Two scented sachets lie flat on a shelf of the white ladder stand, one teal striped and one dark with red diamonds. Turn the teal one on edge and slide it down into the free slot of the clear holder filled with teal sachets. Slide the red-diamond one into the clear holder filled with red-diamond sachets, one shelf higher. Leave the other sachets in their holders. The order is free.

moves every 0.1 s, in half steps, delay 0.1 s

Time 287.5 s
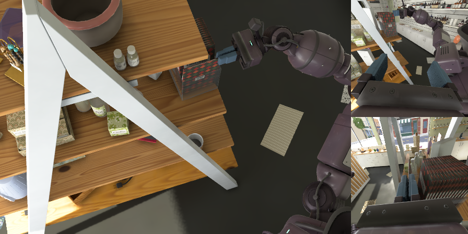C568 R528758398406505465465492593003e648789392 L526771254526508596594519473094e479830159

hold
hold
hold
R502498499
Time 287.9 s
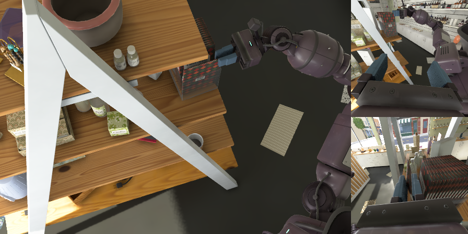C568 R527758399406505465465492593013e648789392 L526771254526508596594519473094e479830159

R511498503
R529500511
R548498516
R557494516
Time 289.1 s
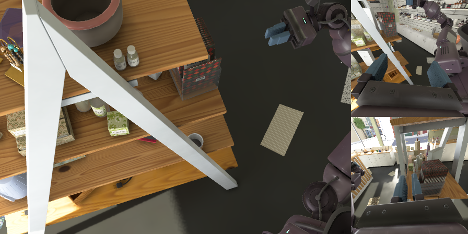C568 R562737404406505465465492593013e665782379 L526771254526508596594519473094e479830159

R526478501
hold
hold
R500500500
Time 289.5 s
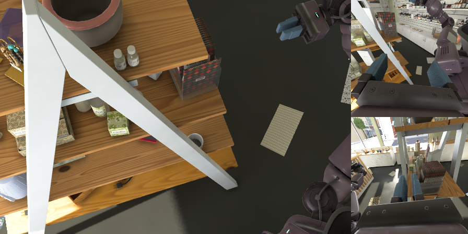C568 R567734405406505465465493593013e666781377 L526771254526508596594519473094e479830159

hold
hold
hold
hold
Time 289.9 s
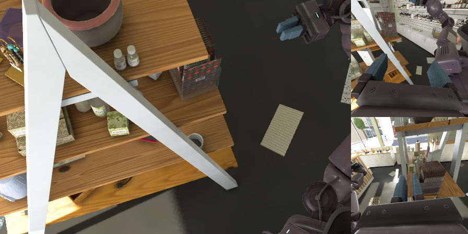C568 R567733405406505465465492593013e666781377 L526771254526508596594519473094e479830159

hold
hold
hold
hold
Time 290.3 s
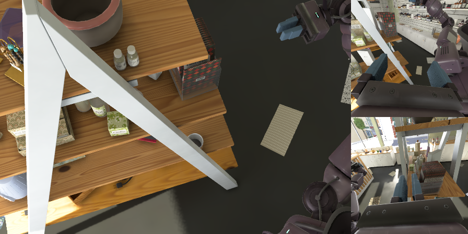C568 R567733405406505465465492593013e666781377 L526771254526508596594519473094e479830159

hold
hold
hold
hold
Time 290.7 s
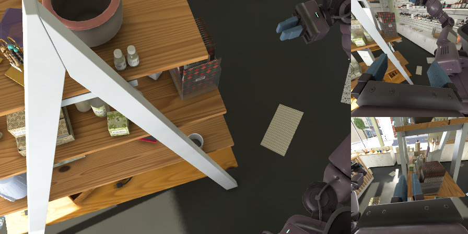C568 R567733405406505465465492593013e666781377 L526771254526508596594519473094e479830159

done
